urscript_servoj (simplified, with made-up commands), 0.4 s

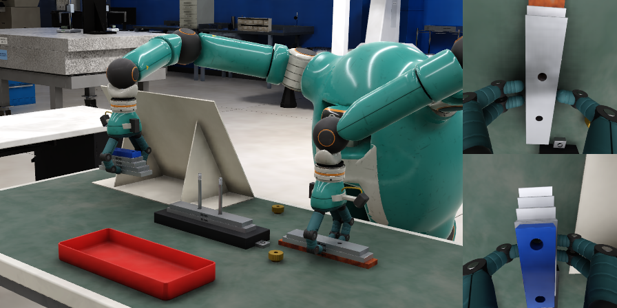R joints 109 63 -94 73 -73 80 21, 589 -285 92, -1 0 -100, -98 -18 1, 29, tips 0 -25 130, 12 22 132, -12 21 131. L joints 116 70 -115 115 -84 57 74, 438 227 8, 1 0 -100, 98 19 1, 42, tips 0 30 129, 12 -29 130, -12 -29 131. Torso joints 447. Base. Camera 1454 1155 499, -62 -75 -21, -77 64 1
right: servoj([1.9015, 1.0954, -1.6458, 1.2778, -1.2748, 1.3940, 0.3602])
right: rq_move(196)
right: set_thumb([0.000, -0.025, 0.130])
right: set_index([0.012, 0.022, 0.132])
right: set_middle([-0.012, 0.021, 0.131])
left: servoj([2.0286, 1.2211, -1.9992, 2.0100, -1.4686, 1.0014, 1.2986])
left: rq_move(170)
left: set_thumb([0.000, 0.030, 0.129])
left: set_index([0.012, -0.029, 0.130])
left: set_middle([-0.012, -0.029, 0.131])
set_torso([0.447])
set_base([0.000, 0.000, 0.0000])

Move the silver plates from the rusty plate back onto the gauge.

right: servoj([1.9062, 1.0975, -1.6444, 1.2812, -1.2737, 1.3997, 0.3627])
right: rq_move(226)
right: set_thumb([0.000, -0.002, 0.116])
right: set_index([0.012, 0.003, 0.122])
right: set_middle([-0.012, 0.001, 0.119])
left: servoj([2.0264, 1.2231, -2.0006, 2.0129, -1.4729, 0.9983, 1.3001])
left: rq_move(190)
left: set_thumb([0.000, 0.025, 0.129])
left: set_index([0.012, -0.024, 0.130])
left: set_middle([-0.012, -0.024, 0.131])
